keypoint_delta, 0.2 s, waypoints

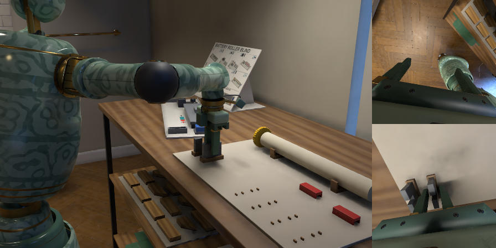R 73 398 1034, 0 100 0, 42 0 -91, 28. L -630 314 1581, 0 100 0, 81 0 -59, 110. Base. Camera 442, 0 30 95, 100 1 0

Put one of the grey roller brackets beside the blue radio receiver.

R500500500512501475489501526 L500500500
